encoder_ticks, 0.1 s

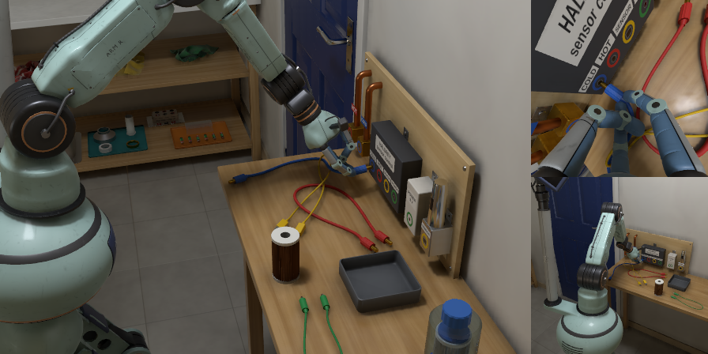R joints -8 41 99 -88 25 -82, 620 -17 71, 52 -35 -78, -82 6 -57, 16, tips 0 25 110, 13 8 150, -6 6 147. Torso joints 277. Base. Camera -28 -1247 920, 28 80 -53, 93 -35 -3
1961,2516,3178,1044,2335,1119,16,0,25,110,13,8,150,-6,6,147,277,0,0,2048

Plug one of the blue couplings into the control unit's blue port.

1962,2517,3176,1035,2335,1125,1,0,25,110,-1,1,143,10,-5,137,277,0,0,2048
